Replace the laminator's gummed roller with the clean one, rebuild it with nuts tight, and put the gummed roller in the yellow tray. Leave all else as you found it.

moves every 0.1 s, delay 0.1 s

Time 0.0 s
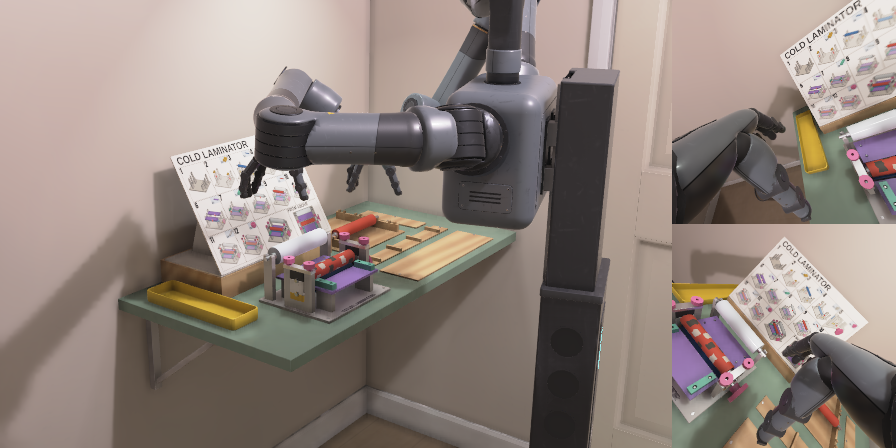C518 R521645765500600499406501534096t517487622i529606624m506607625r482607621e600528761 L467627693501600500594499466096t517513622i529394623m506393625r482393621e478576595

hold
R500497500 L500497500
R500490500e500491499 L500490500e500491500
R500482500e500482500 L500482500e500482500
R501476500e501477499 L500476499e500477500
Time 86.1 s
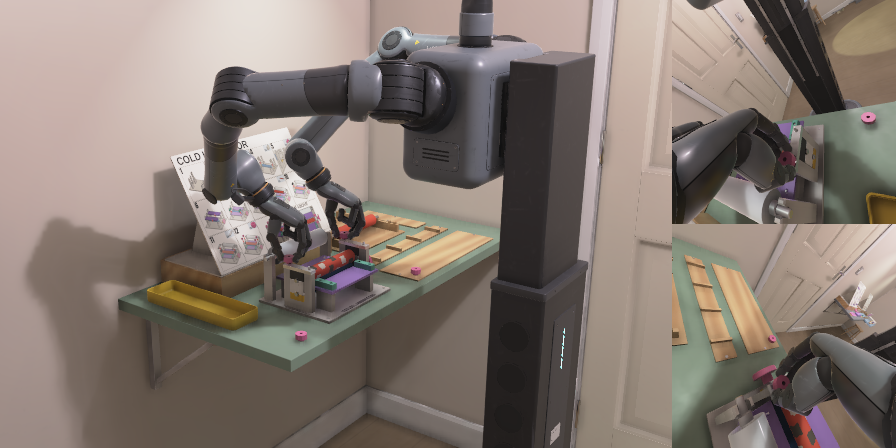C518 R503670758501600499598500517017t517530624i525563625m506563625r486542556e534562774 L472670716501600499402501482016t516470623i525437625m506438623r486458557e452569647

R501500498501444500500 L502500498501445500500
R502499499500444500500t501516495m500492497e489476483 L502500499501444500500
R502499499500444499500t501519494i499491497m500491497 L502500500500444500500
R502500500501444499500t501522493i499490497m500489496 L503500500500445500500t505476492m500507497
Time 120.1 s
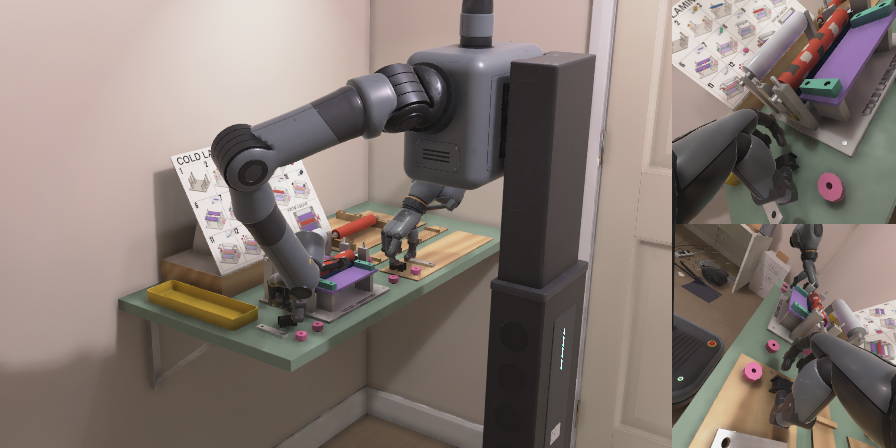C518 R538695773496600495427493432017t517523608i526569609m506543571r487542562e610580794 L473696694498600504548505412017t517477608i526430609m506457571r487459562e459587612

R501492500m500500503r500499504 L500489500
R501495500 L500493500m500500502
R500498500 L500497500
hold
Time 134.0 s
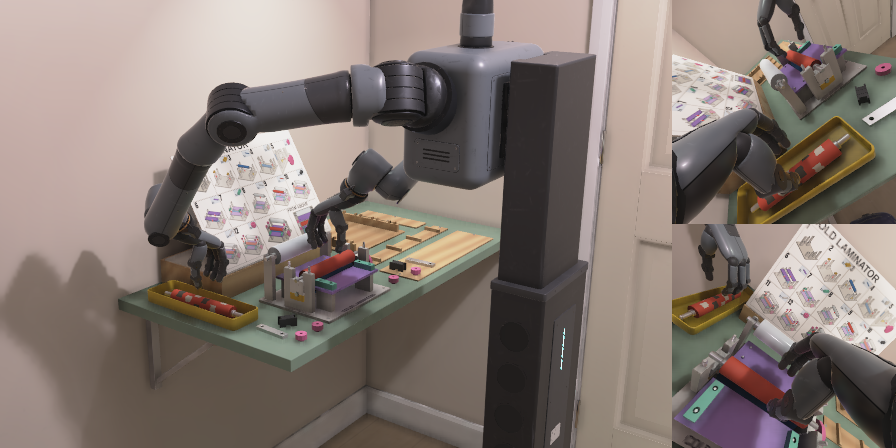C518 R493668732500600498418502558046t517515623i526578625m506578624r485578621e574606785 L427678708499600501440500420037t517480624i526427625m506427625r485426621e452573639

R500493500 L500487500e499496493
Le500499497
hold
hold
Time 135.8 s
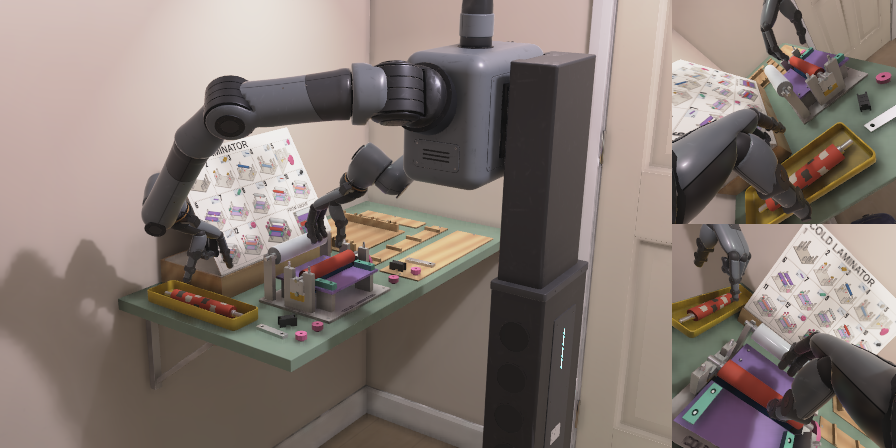C518 R493666732501600498418502558046t517515623i526578625m506577624r485578621e574605785 L427675708499600501439500420071t517513622i529395624m506456575r487460567e451572637

Rt500480500i502522500m500472473r502467476
Rt500477498i502521498m500473460r502465458
Rt500483497i501514497m500486466r501479457
Rm500497483r500494475
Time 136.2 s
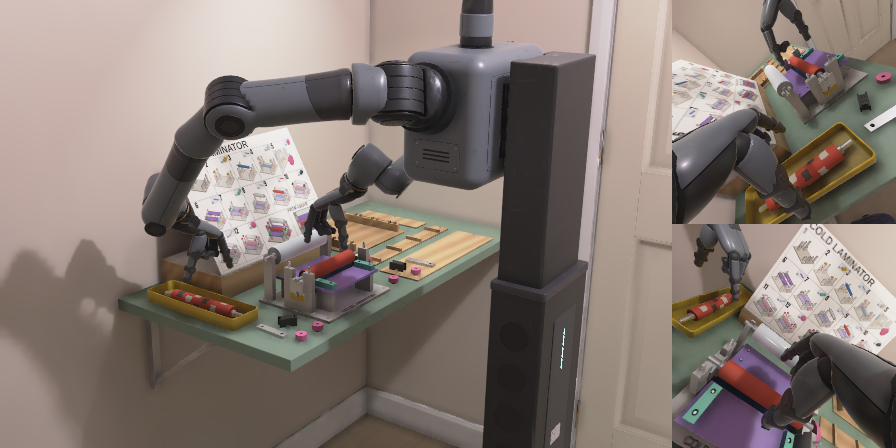C518 R493666732501600498418502558065t516493623i529602625m506545588r487541587e574605785 L427675708499600501439500420071t517513622i529395624m506456575r487460567e451572637

Rm500498494r500499491
Rm500499496r500500495
R501500501t501502501i500497501r500501496 Lt500498501i500502501
R503499503500497501500t500508502i499492501 L503499499500498500500t500492502i499508501
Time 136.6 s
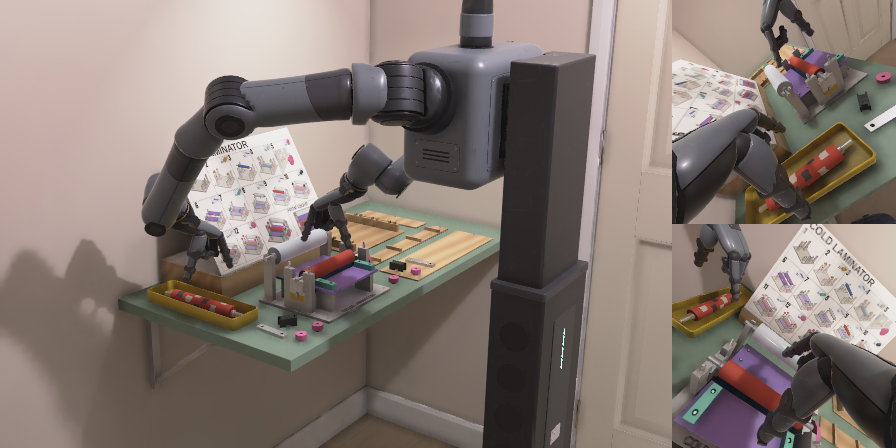C518 R493666732501600498418502558070t516487622i529604624m506543576r487539568e574605785 L427675708499600501439500420071t517513622i529395624m506456575r487460567e451572637

R507498507500493501500t500511502i499488501 L507498498500495499500t500489501i499511501
R515499514500487500500t500510501i499490500 L514500495500489499500t500489501i499512500
R522501521501481501500t500510498 L522504492501483500500t500490498i499512494
R528504526501475501500t500510492i499494492e546462519 L528508490501479500500t500489491i499512488
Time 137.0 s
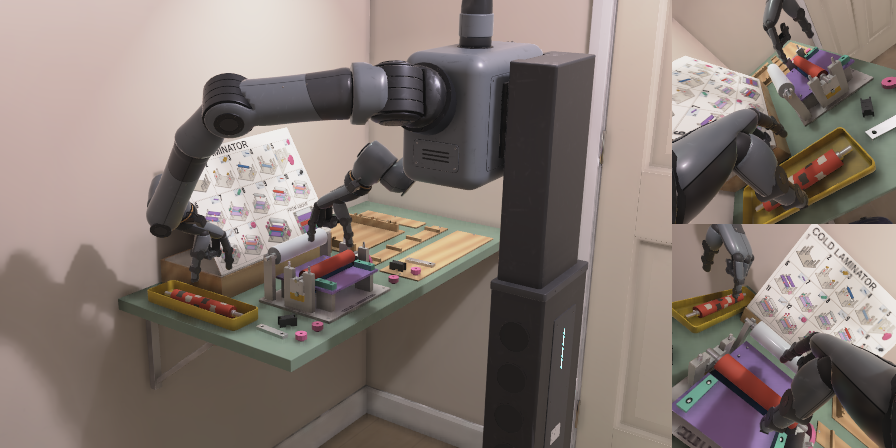C518 R496666735500600498413501549053t517498624i528591626m506543575r487540567e580601789 L430675707500600501447501415054t517502624i528407625m506456575r487460567e451570633

R532506529500472501500t500511487i499491487e549455515 L532510489501476499500t500487485i499511485
R533509531500471501500t500511486i499489485 L533512489501475499500t500489486i499510490
R534512532500470501500t500511491i499490490 L533513488501474500500t500490492i499510496
R533513532500471501500t500511496i499490496 L532514488502474500500t500491497i500503499
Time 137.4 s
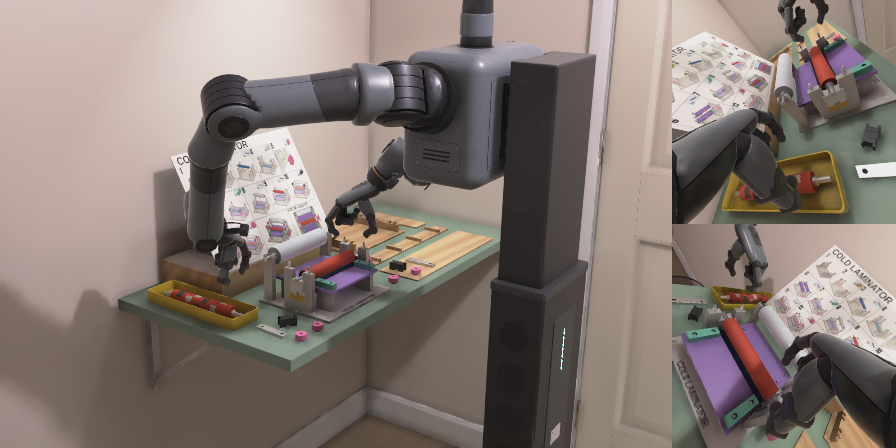C518 R511669749498600499400498506030t517514610i527578611m506543575r487540567e605580795 L445680702500600502484502401028t517485609i527425609m506456575r487460567e455572615

R532514531499471501500t501505498i500496498m500500499r500500499 L532514488502475500500t500496500i500504500
R531517531499472501500t500500499i500499500m500501500r500500499 L531515488501476500500t500498500
R531520531499472501500t500501500i500498500r500500499 L530515489501476500500t500499500
R529524530499474501500m500500501r500500501 L528516491501477501500t500501499i500502499
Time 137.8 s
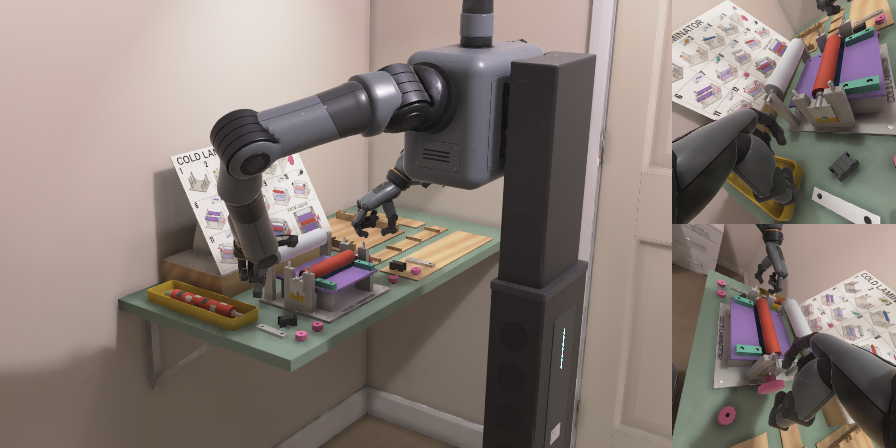C518 R524676762496600498407496464021t517520607i526572609m506544574r487540566e611570794 L459686697500600503521503402019t517478608i526430609m506456575r487460567e464587599

R526527527499476500500t500503500i499495499m500500499r500501500 L526516492501479501500t500494498i499507497m500500498r500500498e521531485
R520529520500481500500t501511497i499489496m500500497r500500498 L521513493501484501500t500499500i500501500m500500499r500499500e515523492
R513527515500487500500t500502500i500498500m500499500r500499500 L514511495501489501500i500498501r500500501
R507521507500493500500t500498501i501504502m500500501r500499501 L508508498501494500500m500500501r500500501
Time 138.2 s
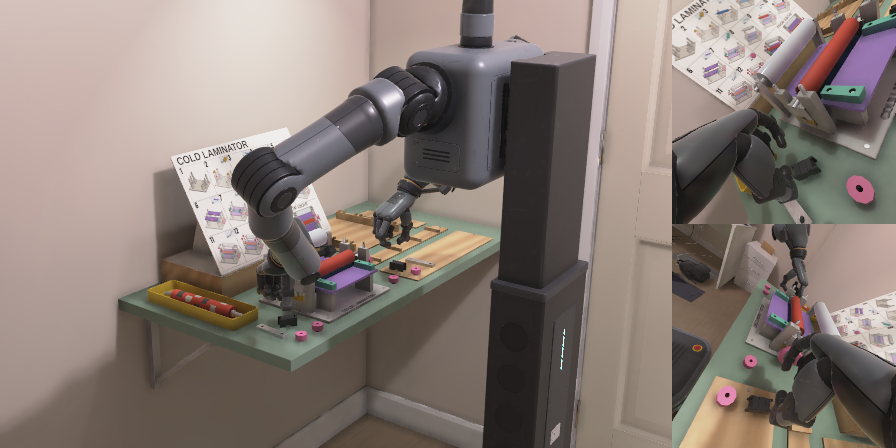C518 R534687773495600496423494436010t518527606i525563606m506544573r487541565e607573795 L469692693498600504547504412015t517476607i526434608m506456574r487459566e472597595

R502514503m500500502 L503504499
L500502499
hold
R500500500
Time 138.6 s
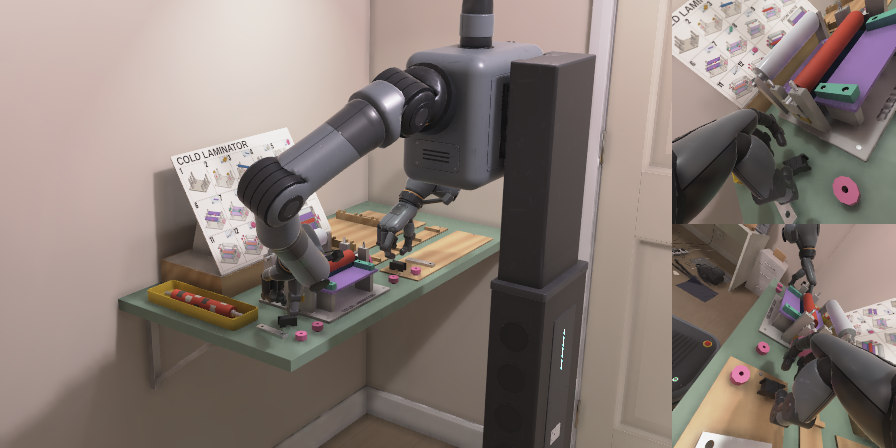C518 R535692774495600495426494433017t517523608i526569609m506544575r487540567e606576795 L470694693498600504551505414017t517477607i526431609m506456575r487460567e472599595

hold
hold
hold
R501507500500499499500 L501507500500499500500
R502514500 L502514500
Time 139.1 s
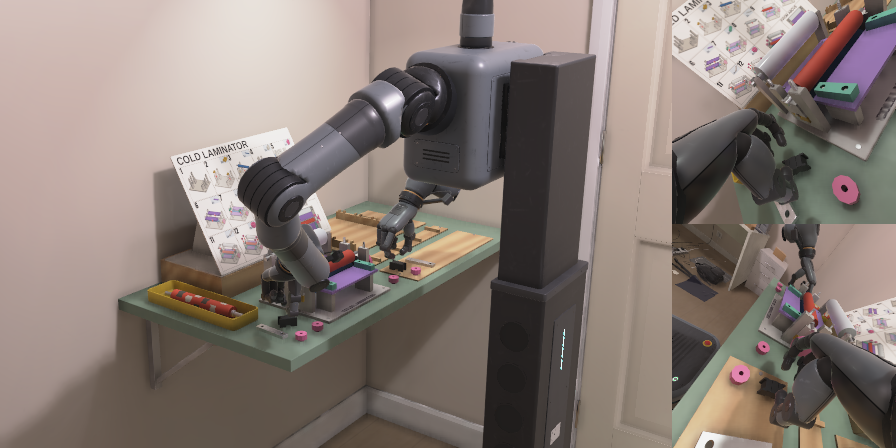C518 R535693774496600496426494433017t517523608i526569609m506544575r487540567e605577796 L470695693498600504551505414017t517477607i526431609m506456575r487460567e473599595

R501516500 L502516500500499500500
R501514500 L500514500
R500508500 L500509500
R500503500
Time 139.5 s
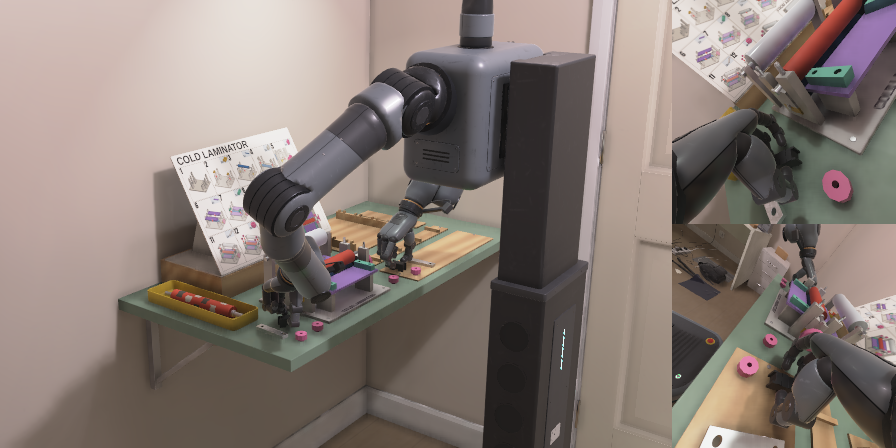C518 R536699774497600495426494433017t517523608i526569609m506544575r487540567e604581795 L470700693498600504552504415017t517477607i526431609m506456575r487460567e474603596

R500500500
hold
Rt500503500i500497500 Lt500497500i500503500
Rt500505500i500495500 Lt500495500i500505500
Ri500495500
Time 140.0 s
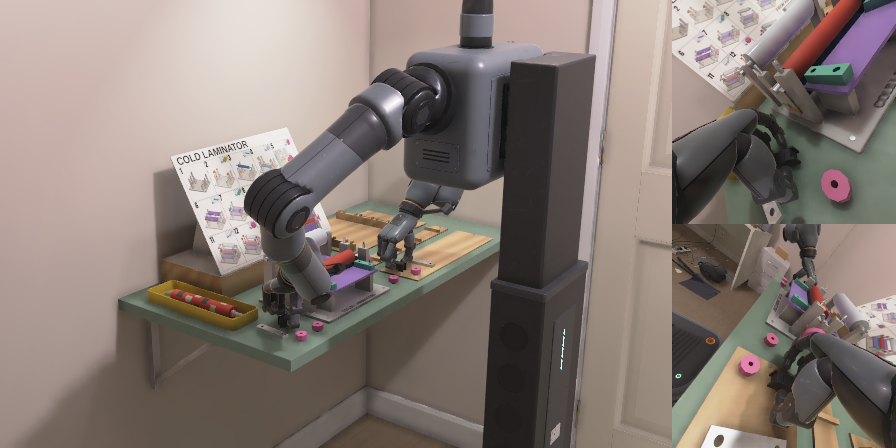C518 R536699774496600496426494433015t518525608i526568609m506544575r487540567e604581795 L470701693498600504552505415015t517476608i526432609m506456575r487460567e475604596

Ri500495500 Lt500497500i500505500
Rt500502500i500495500 Lt500498500i500505500
Ri500495500 Lt500498500i500505500
Rt500502500i500495500 Lt500498500i500505500
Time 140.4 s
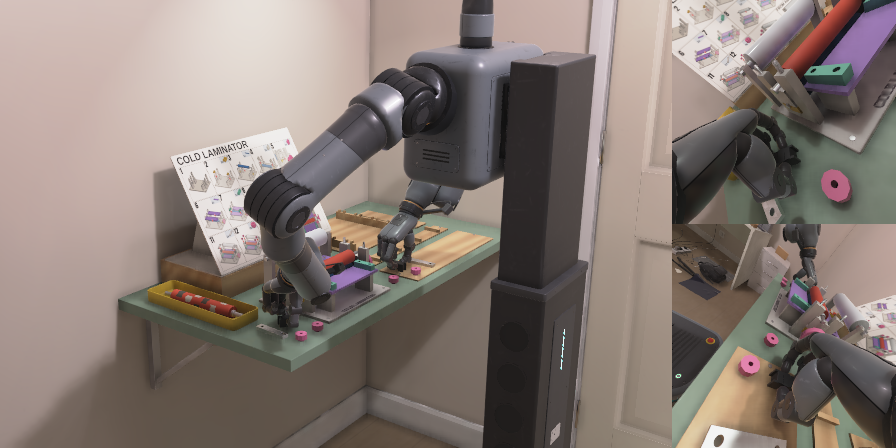C518 R536699774496600496426494433008t518528608i525562609m506544575r487540567e604581795 L470701693498600504552505415008t517472608i525438609m506456575r487460567e475604596

Rt500502498i500497498 Lt500499499i500503499
Rt501509495i499491494m500500497r500501498 Lt501491496i499509495m500500497r500500497
Rt502516492i499486490r500500497 Lt502484492i499514490
Rt503517492i499485490m500500497r500500497 Lt503483492i499515490m500500497r500500497
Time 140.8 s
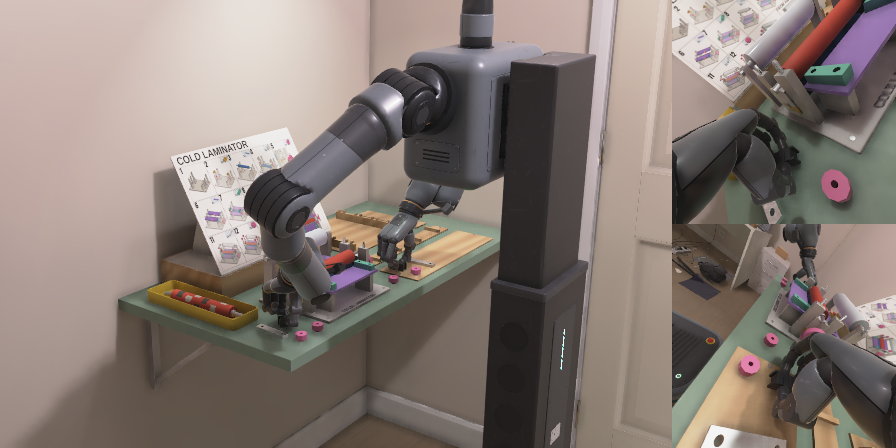C518 R536699774496600496426494433006t517529607i525559609m506544573r487540566e604581795 L470701693498600504552505415006t517471607i525441609m506456573r487460565e475604596

Rt503519492i499483490m500500497r500500497 Lt503481491i498517489m500500497r500500497
Rm500500497r500500497 Lm500500497r500500497
Rm500500497r500500497 Lm500500497r500500497
Ri499482488m500500497r500500497 Li499518489m500500497r500500497
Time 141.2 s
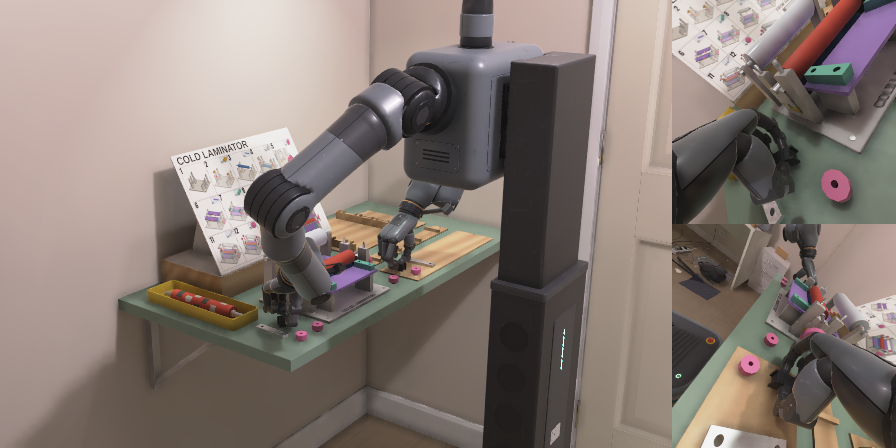C518 R536699774496600496426494433005t516530607i525559609m506544570r487540562e604581795 L470701693498600504552505415005t516470607i525441609m506456570r487460562e475604596

hold
R500499500m500500497r500501497 L500499500m500500497r500499497
R500496500 L500495500
R500492500m500500497 L500490500t505481491m500500497
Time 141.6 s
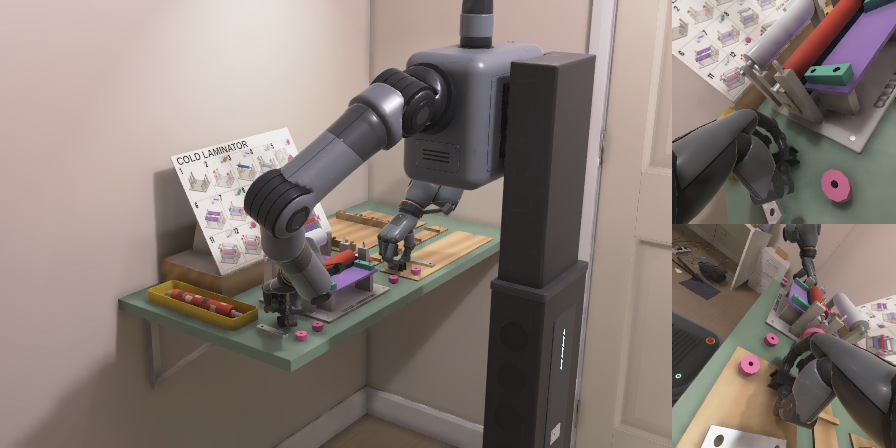C518 R536699774496600496426494433005t516530607i525559609m506544567r487541559e604581795 L470700693498600504552505415005t516470607i525441609m506456567r487459558e475604596

R499488499m500501498r500501499 L500480500500501500500m500499498r500499499
R497483497 L501470502500504500500e489477498
R489474492 L503459508500511500500
R480465486 L504451514500519500500
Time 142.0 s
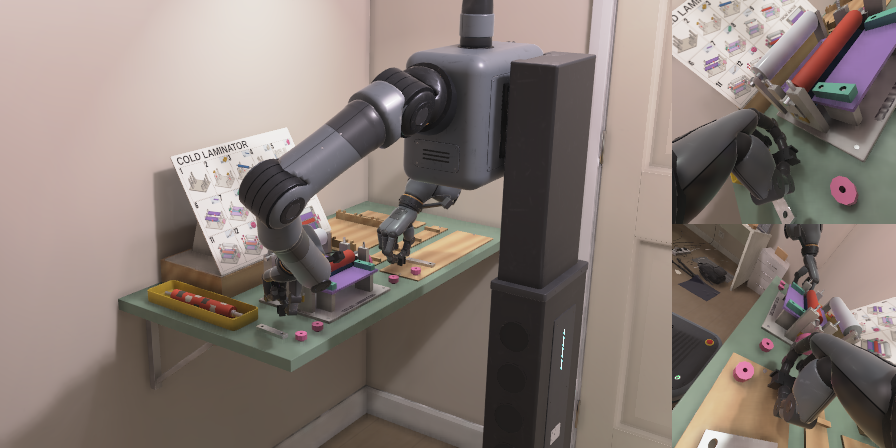C518 R535692773496600496426494433005t516530607i525559609m506545564r487542557e605575796 L471690694498600504548505412005t517470607i525441609m506455564r487458557e470594595

R472461480499500501500 L506454519500527500500
R466460476 L507462523500534500500
R464465474499501500500 L508473525500536500500
R464471475 L508481525500535499500e476465539
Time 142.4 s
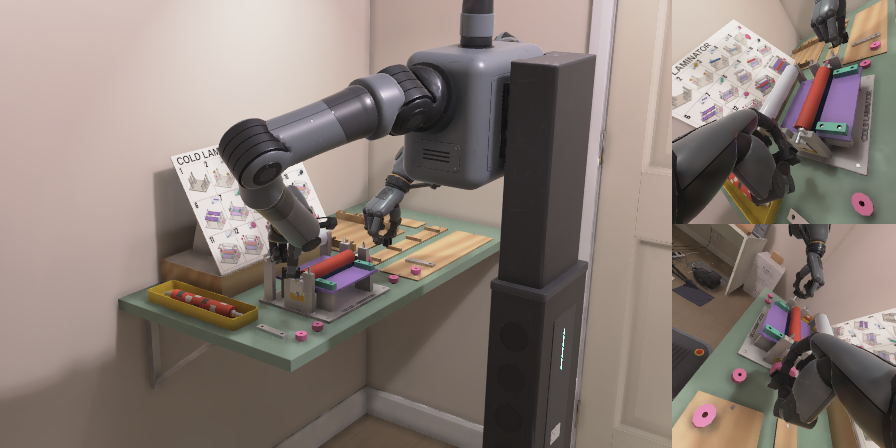C518 R524678765495600495426493433005t516530607i525559609m506545564r487542557e601568797 L473673701499600505513505401005t517470607i525441609m506455564r486458557e463581599

R468479477 L508489524501532499500e477465548
R472486480500500501500 L507496521501528499500
R481496485 L503502513500520500500
R491505493 L500505506500510501500
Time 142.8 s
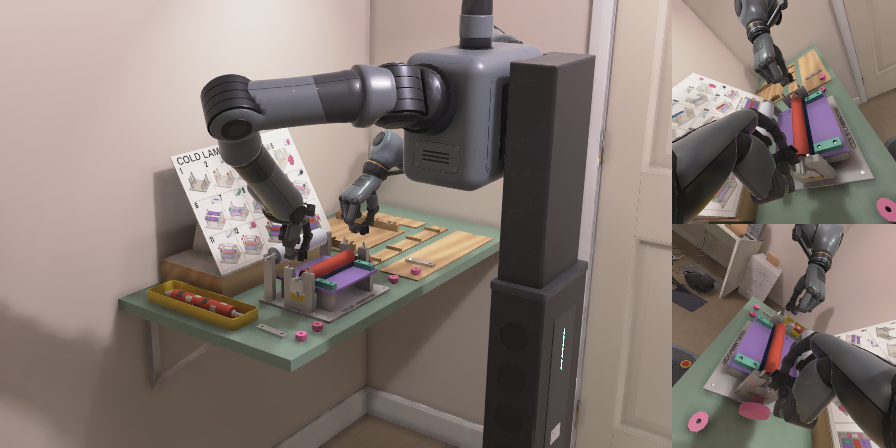C518 R509668754495600495426493433005t516530607i525559609m506545564r487542557e587563798 L477668712503600507463507408005t517470607i525441609m506455564r486458557e453563623

R498510497 L501509502
R499511498 L501511500
R500509499 L501509499
hold
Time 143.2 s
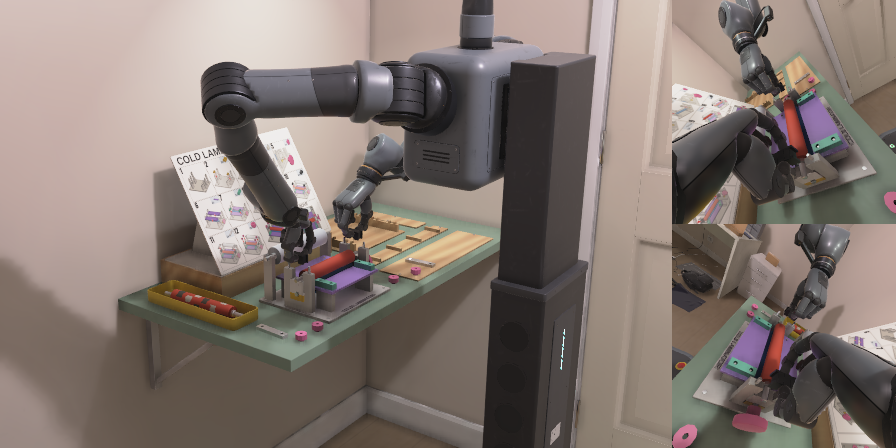C518 R508672753495600495426493433005t516530607i525559609m506545564r487542557e586567798 L477672713502600506458507409005t517470607i525441609m506455564r486458557e452566625

L500501500
hold
hold
hold
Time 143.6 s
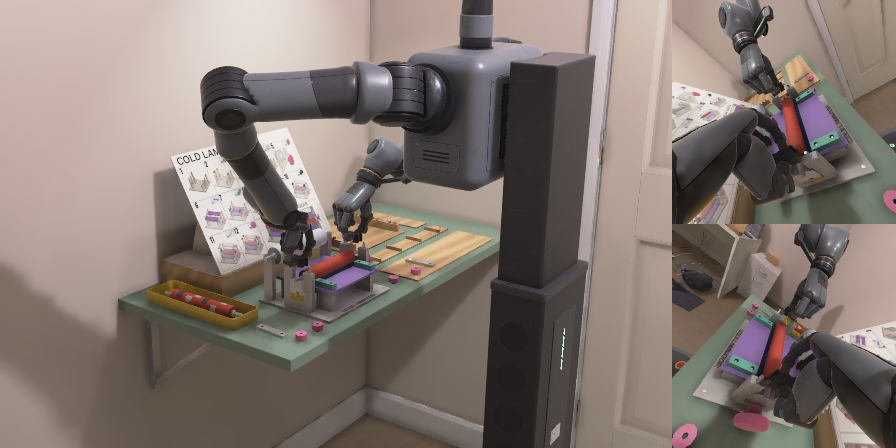C518 R508673753495600495426493433005t516530607i525559609m506545564r487542557e586567798 L477673713502600506458507409005t517470607i525441609m506455564r486458557e452566625

R500501500500501500500 L500501500
R500504500 L500503500500501500500
R501506500500501500500 L501506499500502500500
R501507500500501500500t505518491r500501500 L501507499
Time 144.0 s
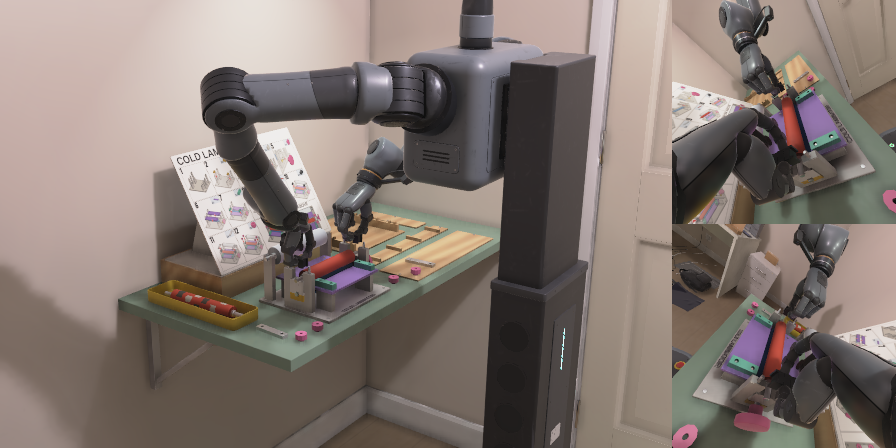C518 R508674753495600495425493434005t516530607i525559609m506545564r487542557e586569798 L477674713503600506457507410005t517470607i525441609m506455564r486458557e452567625

R500506500 L500507500
R500504500 L500504500
R501503500 L500502499
R500502499 L500501500
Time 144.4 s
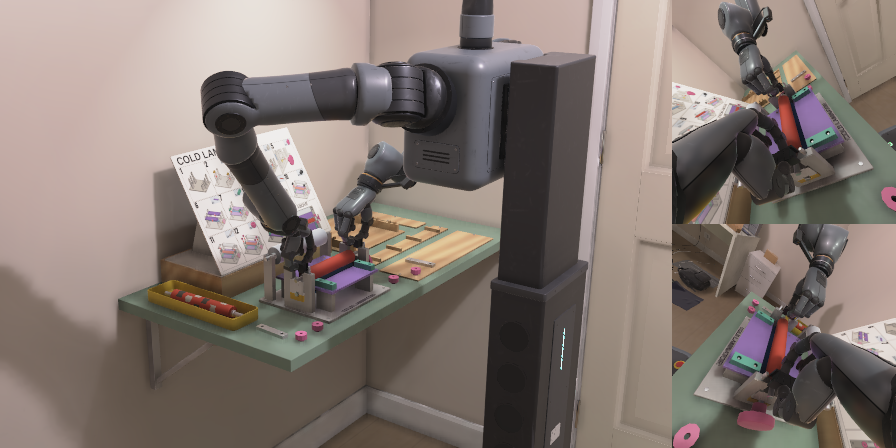C518 R508676753495600495425493435006t517530607i525559609m506545564r486543557e586570798 L477676713503600506457507410005t517470607i525441609m506455564r486458557e452568626

L500502501
R500502499 L500503501
R500504500 L500504500
R500506500 L500506499
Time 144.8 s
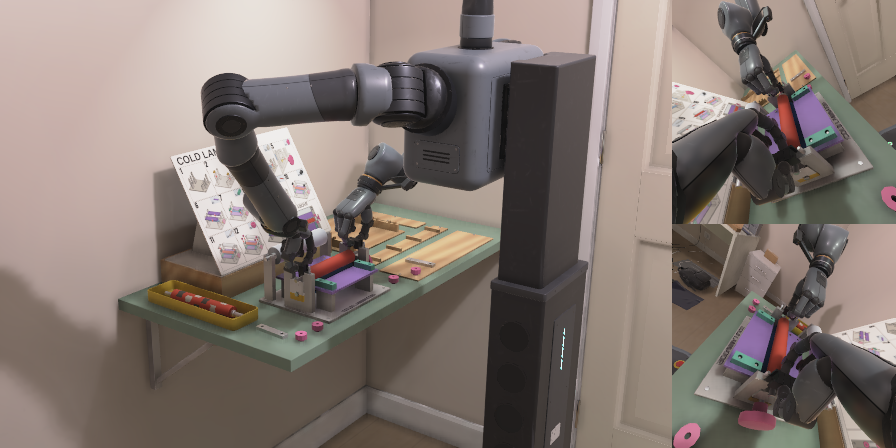C518 R508677753495600495425493435006t517530607i525559609m506545564r486543557e586571798 L477677713503600506457507410005t517470607i525441609m506455564r486458557e452570626

R500507500 L500507499
L500504500i499518487r500499500
hold
hold
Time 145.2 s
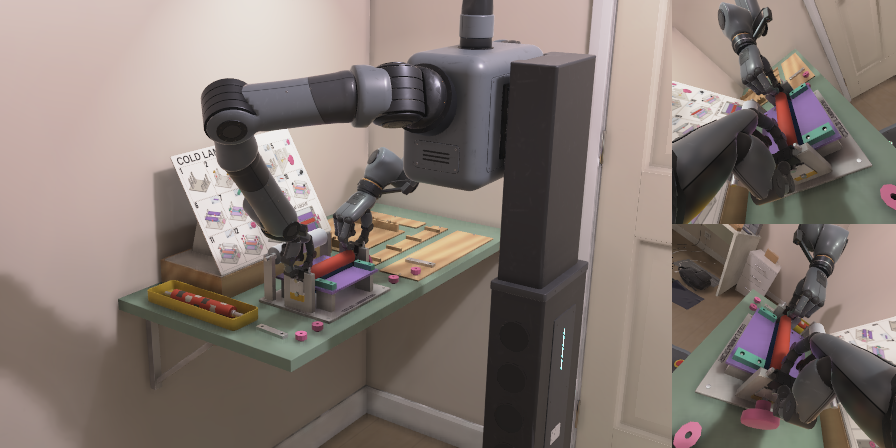C518 R508679753495600495425493434006t517530607i525559609m506545564r486543557e586573798 L477679713503600506457507410005t517470607i525441609m506455564r486457556e452571626

Rt503514494i499486491 L500501500t503486494i499514491
Rt501505498i499495497 L500501500499499500500t501495498i499505497
R500500500500499500500t500499500i500501500 Lt500501500i500499500
Rt500498500
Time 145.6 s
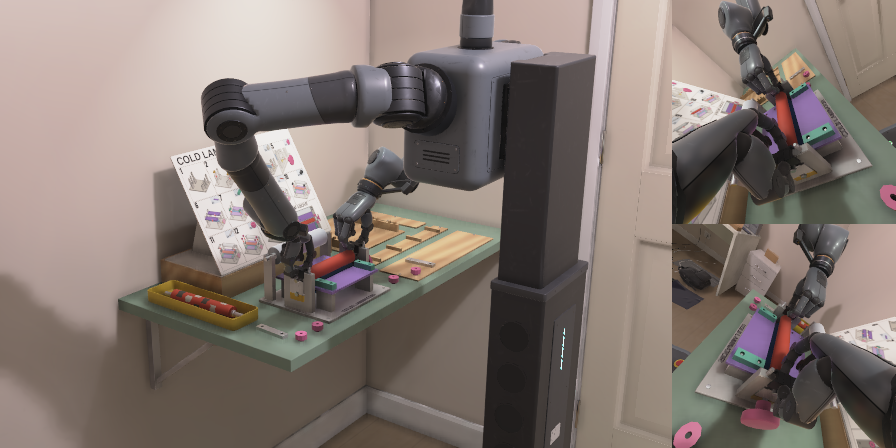C518 R508679753495600495425493434006t517530608i525560609m506545564r486543557e586573798 L477679713503600506457506410006t517471607i525441609m506455564r486457556e452571626

Rt500498500i500502500 Lt500502500i500498500
R500499499t500498500i500503500 L500499500t500503500i500497501
R500493500500501500500t500494501i501508500m500500502r500499501 L500493500t500506500i501492501m500501502r500501501
R500486500t501493500i501509500m500499505r500499505 L500486500500501500500t500507500i501489500m500501505r500501505
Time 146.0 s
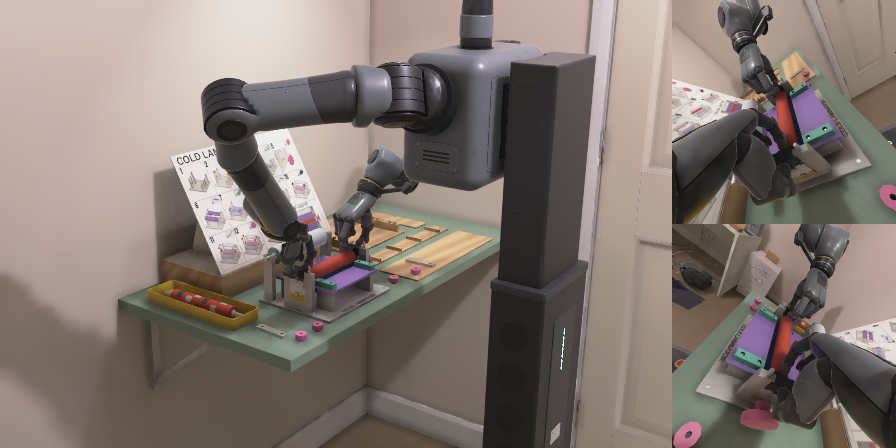C518 R508679753495600495425493434010t517527608i525562609m506545564r486543557e586573798 L477679712503600506457506410010t516473608i525438609m506455564r486457557e452571626

R501483501t501497500m500498507r500498506 L500484500t501503500i501493500m500500506r500501505
R504484502i500502500m500499507r500498506 L499486498t501500500m500500506r500501505
R513488509m500500506r500499505 L496489491m500500505r500501505
R523493517501500499500 L492493484499500500500i500501500m500501505r500501504
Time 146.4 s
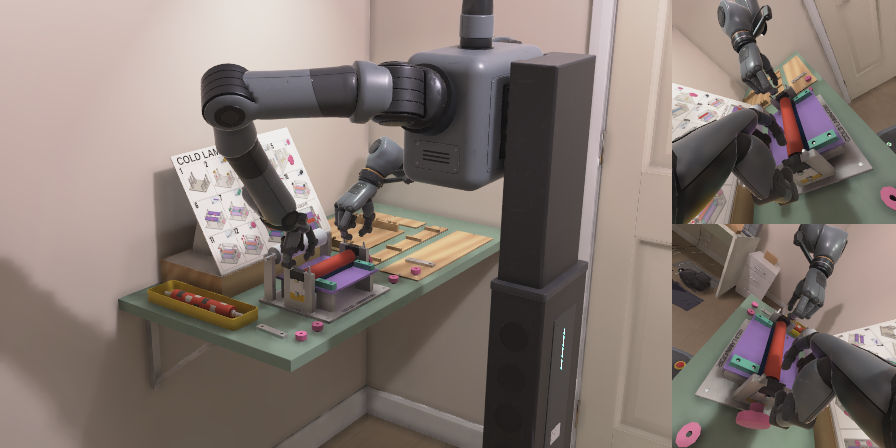C518 R510671755495600495425493434018t517523608i526570609m506543573r487540564e590566798 L476672711503600506457506410018t517478608i526430610m506456572r487459563e452564625

R536503525501499498500r500500502 L489499477498500500500r500501503
R544512531501498498500 L487505472
R547520534501498498500 L486510470498501501500
R546523533 L485515470
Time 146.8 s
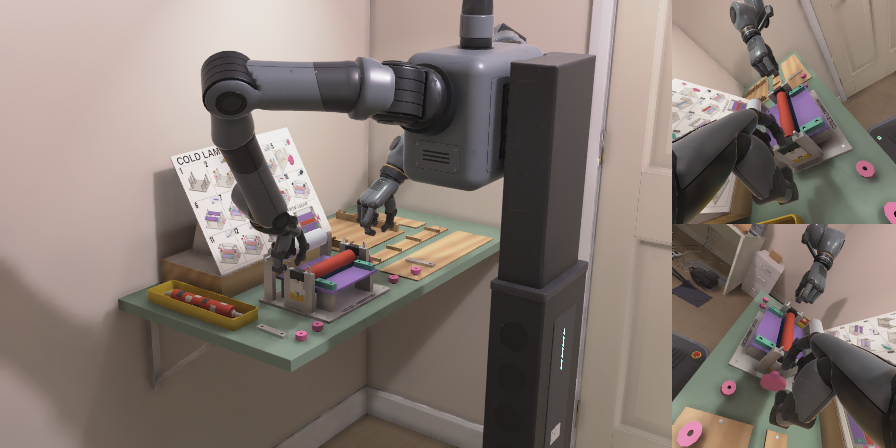C518 R525674766497600497426495433017t518523608i526570609m506544574r487540566e600564797 L472673701502600504457505410017t517477608i526430609m506456575r487460566e453559621

R545527532501499498500 L485521471498501501500
R542529530501499498500 L486527471497500500500
R536530526501499498500 L488533475498500500500
R530528522501499498500 L491537481
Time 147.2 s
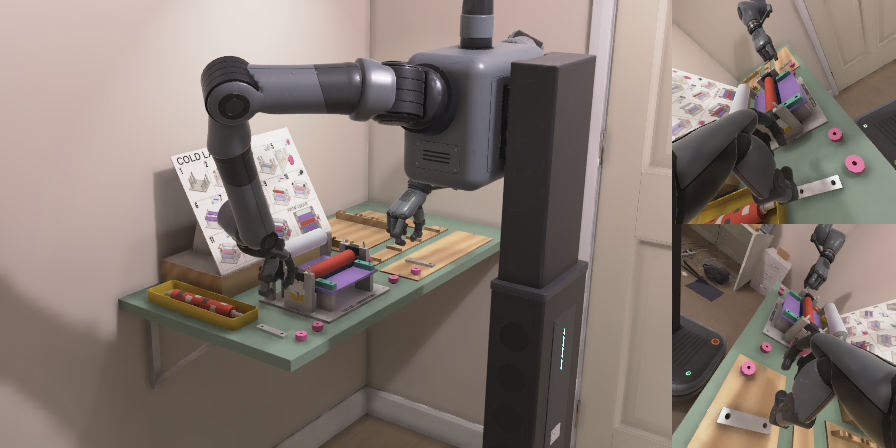C518 R544686779499600498427497432017t518523608i526569609m506544574r487540566e610567795 L465683688501600501456501410017t517477608i526431609m506456575r487460566e454561618

R518521513501499499500 L494532488499500501500
R508512505 L497522494
R502505501 L499510498
L501503500
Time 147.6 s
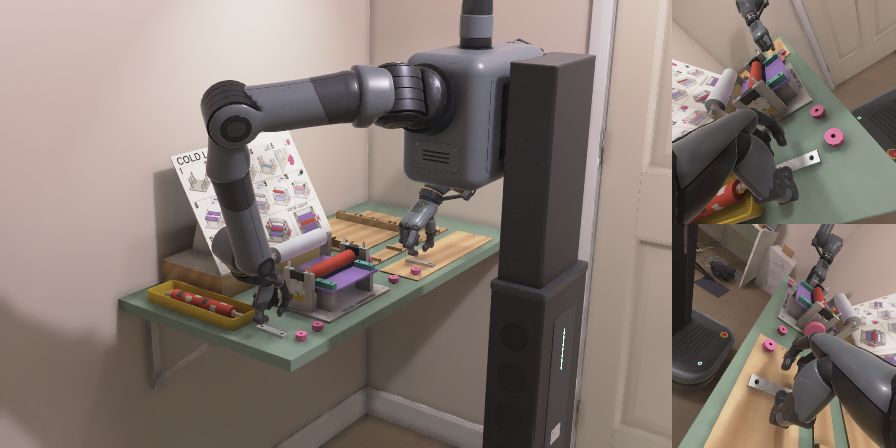C518 R551694784500600498427499431017t518523608i526569609m506544574r487540566e612572794 L463695684501600500456500410017t517477608i526431609m506456575r487460566e454572618

hold
hold
hold
R500507500500499500500 L500507500500502500500e498503509
R500514500 L500514499500504500500
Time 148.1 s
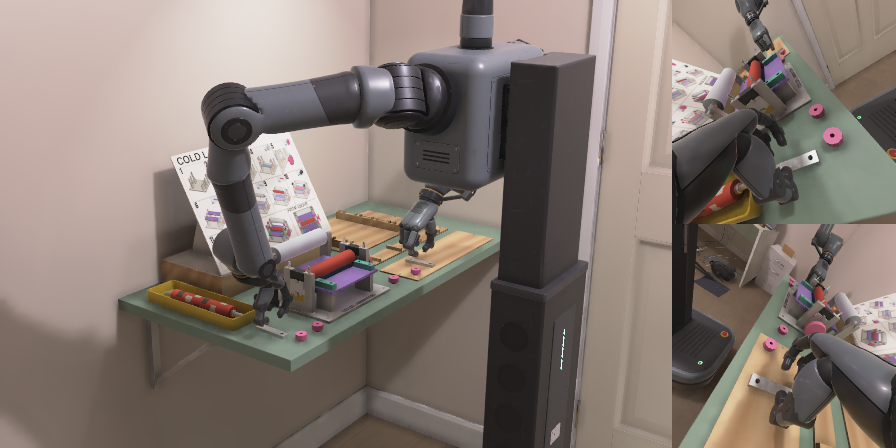C518 R551694784500600499427499431017t518523608i526569609m506544574r487540566e611572794 L463695684500600500456500410017t517477608i526431609m506456575r487460566e454572617

R499517499500499500500 L499516500
R499515500 L500515500
R500508500 L501509500
hold
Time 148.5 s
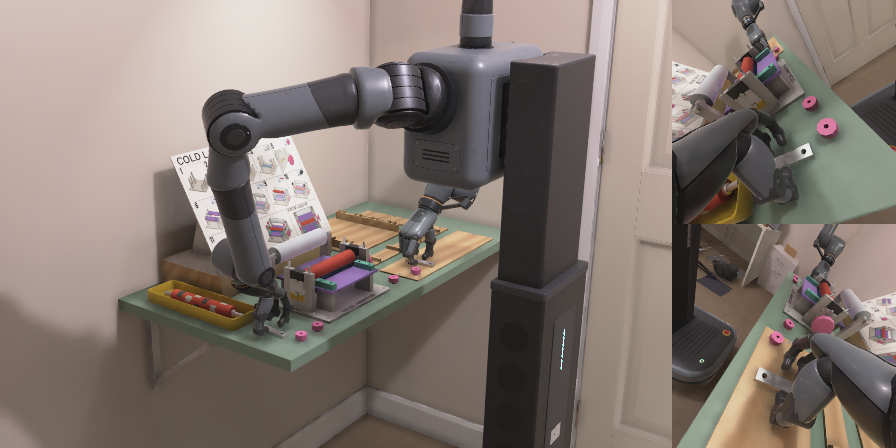C518 R550701784500600498428499430017t518523608i526569609m506544574r487540566e609578794 L463702684501600500453500412017t517477608i526431609m506456575r487460566e454577622

hold
hold
Rt500503500i500497500 Lt500498500i500503500
Rt500505500i500495500 Lt500495500i500506500
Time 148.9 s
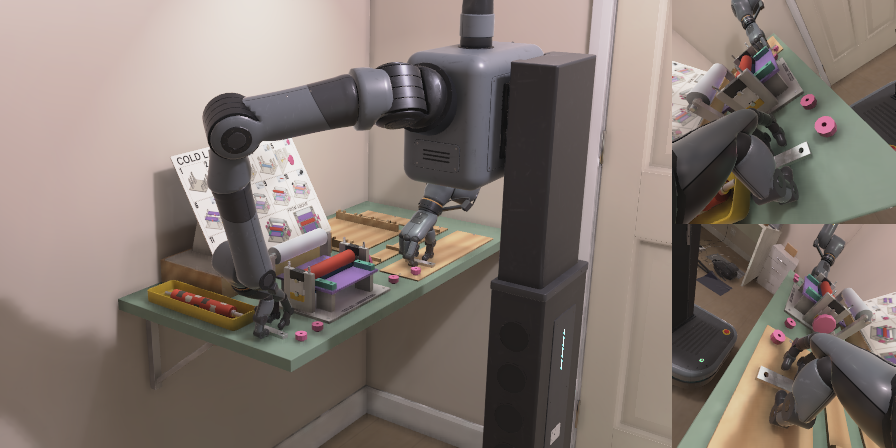C518 R551701784500600499428499430017t518523608i526569609m506544574r487540566e609578794 L464702684500600500453500412017t517477608i526431609m506456575r487460566e454577621

Ri500495500
Ri500495500 Li500506500
Rt500502500i500495500 Lt500498500i500506500
Rt500502500i500495500 Lt500498500i500506500
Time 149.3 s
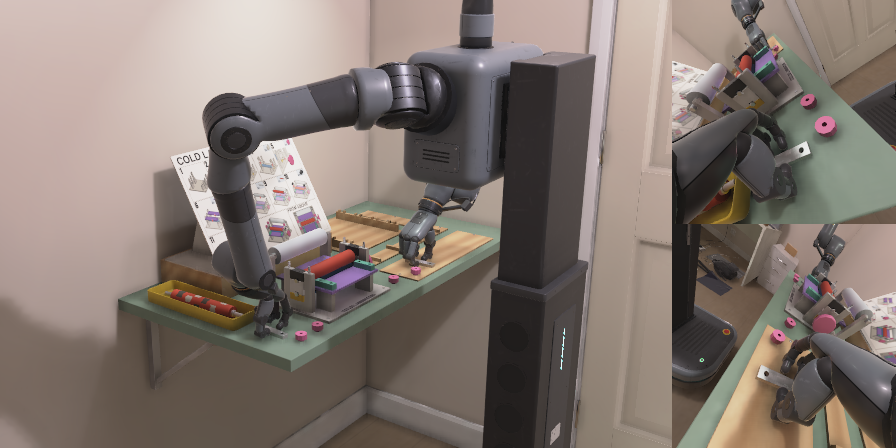C518 R551701784500600499428499430010t518527608i525564609m506544574r487540566e609578794 L464702684500600500453500412010t517473608i525437609m506456575r487460566e454577621

Rt500503500i500495500 Lt500497500i500506500
Rt500501500i500499500 Lt500500499i500502498
Rt500502498i500497498 Lt501497498i500504497m500500498r500500499
Rt501505497i500494496m500500497r500500497 Lt501493497i499507495m500500497r500500497
